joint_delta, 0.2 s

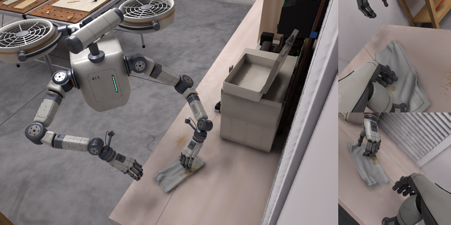R joints 67 37 -92 102 55 -35 17, 441 14 116, 9 11 -99, 52 84 14, 65, tips 15 7 124, 21 86 125, 4 87 125, -13 88 122, -28 90 109. L joints 13 53 -23 74 95 -62 -79, 400 304 16, 2 -3 -100, -44 90 -3, 53, tips 16 -9 124, 21 -77 125, 4 -77 125, -12 -76 122, -27 -80 109. Torso joints 744. Camera 1235 44 1207, -71 16 -69, 30 95 -9

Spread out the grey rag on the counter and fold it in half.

R502497499496505500497501t500500500i500500500r500500500l500500500 L503486500474509497473494t499499500i500505500m500505500r500505500l500505500
